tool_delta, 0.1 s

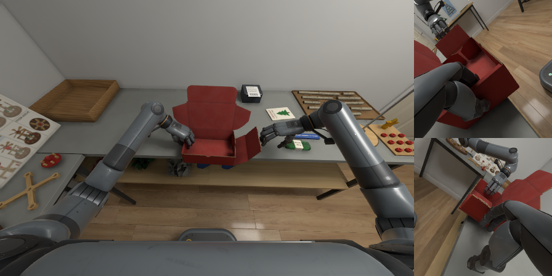R 288 495 362, -21 98 1, -97 -21 11, 62, tips 17 8 124, 27 86 125, 6 86 124, -16 86 121. L -110 548 391, 7 100 -2, -98 7 16, 3, tips 17 -43 122, 25 -63 125, 6 -63 123, -14 -62 120. Base. Head 0 52. Camera 1370, 0 78 62, 100 0 0

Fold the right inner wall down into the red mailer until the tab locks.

R497519503492501499501t500499500i500499500m500499500r500500500 L501501511499501500497t504474486i498520493m500505498r500502500 B500500500 E500499
